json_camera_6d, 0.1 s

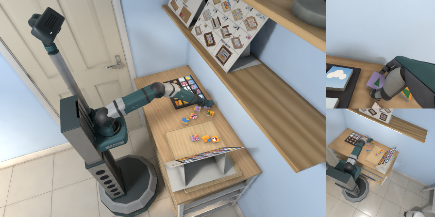R 358 -23 1588, 7 28 96, 100 1 -8, 31, tips 15 15 124, 16 79 125, 6 44 74. Base. Camera 1227, -6 -65 -76
{"arm": {"position": [0.358, -0.023, 1.588], "rotation": [0.027, -0.960, 0.279, 0.997, 0.006, -0.078], "gripper": 0.031, "thumb": [0.015, 0.015, 0.124], "index": [0.016, 0.079, 0.125], "middle": [0.006, 0.044, 0.074]}, "base": [0.000, 0.000, 0.000]}

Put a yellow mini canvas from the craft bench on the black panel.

{"arm": {"position": [0.358, -0.023, 1.588], "rotation": [0.027, -0.960, 0.278, 0.997, 0.005, -0.078], "gripper": 0.028, "thumb": [0.015, 0.016, 0.124], "index": [0.016, 0.077, 0.125], "middle": [0.006, 0.044, 0.075]}, "base": [0.000, 0.000, 0.000]}
